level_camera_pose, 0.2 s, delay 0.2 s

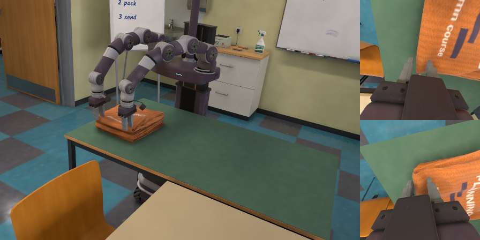R -382 730 1585, 5 100 7, 48 -9 87, 36. L -207 725 1478, 3 100 6, 49 -7 87, 36. Base. Camera 820, 4 41 91, 99 -10 0
R405682646505600507548491587036 L448681620503600506549493587036 B500500500

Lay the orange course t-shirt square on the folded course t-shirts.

R401682640500600499549501587036 L445681614498600497549503587036
